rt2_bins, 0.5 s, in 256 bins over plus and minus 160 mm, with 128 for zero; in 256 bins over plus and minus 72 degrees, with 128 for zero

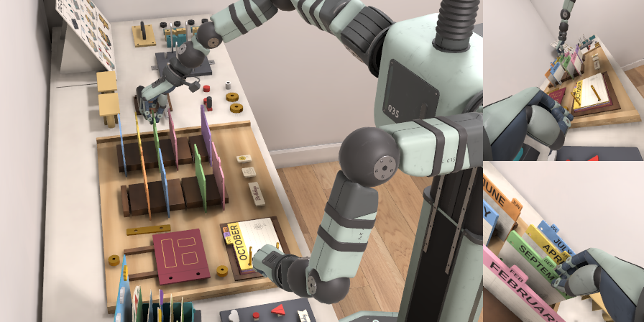R 446 -605 110, 11 7 -99, 96 -25 9, 0, tips 13 33 105, 20 46 105, 5 46 106, -8 34 55. L 423 12 101, -21 -32 -92, -30 92 -25, 0, tips 18 -37 68, 14 -41 105, 5 -36 63, -8 -34 56. Base. Camera 905 812 1087, -36 -71 -60, -89 45 1

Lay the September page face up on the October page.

0 128 128 162 128 128 128 255 128 130 127 127 126 127 128 126 127 128 128 126 128 128 128 128 128 128 255 128 128 128 128 128 128 128 128 128 128 128 128 128 128 128
